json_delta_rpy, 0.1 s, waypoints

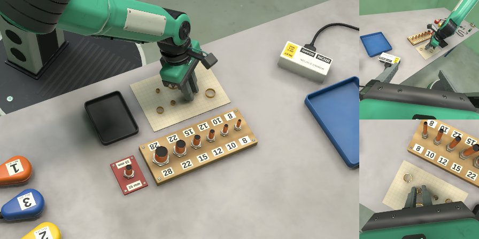R 575 -220 20, 34 2 -94, 6 -100 0, 15. L 585 99 240, 12 -78 -61, -98 -20 5, 110. Camera 859 -941 1190, -20 47 -86, 87 49 7

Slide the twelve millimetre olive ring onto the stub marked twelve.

{"right": {"position": {"x": -0.1, "y": 0.5, "z": 0.0}, "rotation": {"roll": 0.0, "pitch": -0.1, "yaw": 0.0}, "grip": 0.11}, "left": {"position": {"x": 0.1, "y": -0.5, "z": -0.1}}}
